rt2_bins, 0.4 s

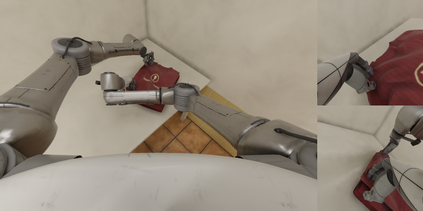R 569 200 83, -1 1 -100, 95 -31 -1, 41, tips 14 23 134, 25 80 136, 6 80 135, -11 79 131. L 819 75 81, -1 1 -100, -73 68 2, 18, tips 16 -33 134, 25 -68 136, 7 -67 135, -11 -68 131. Base. Head 0 60. Camera 121 1 675, 49 0 -87, 0 -100 0

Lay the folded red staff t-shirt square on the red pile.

0 119 132 127 128 128 128 157 128 128 128 128 127 127 128 128 128 128 128 128 128 128 128 128 128 128 210 128 128 128 128 128 128 127 127 128 128 128 128 128 128 128 128 128
